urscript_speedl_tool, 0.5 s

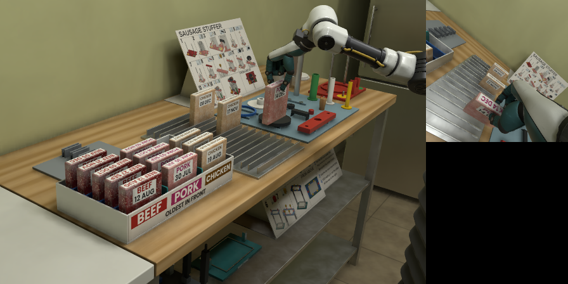R 214 437 1490, 0 100 0, -82 0 58, 7, tips 16 31 124, 15 62 125, 7 44 68, -10 40 60, -21 40 54. Base. Camera 638, 2 39 92, 100 -6 0

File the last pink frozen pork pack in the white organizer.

speedl(in_tool([0.135, 0.011, -0.094, 0.00, 0.00, 0.00]), a=5)
rq_move(255)
set_thumb([0.000, 0.000, 0.000])
set_index([0.000, 0.000, 0.000])
set_middle([0.000, 0.001, -0.008])
set_ring([-0.002, 0.003, -0.005])
set_little([-0.001, 0.003, -0.006])
set_base([0.000, 0.000, 0.000])
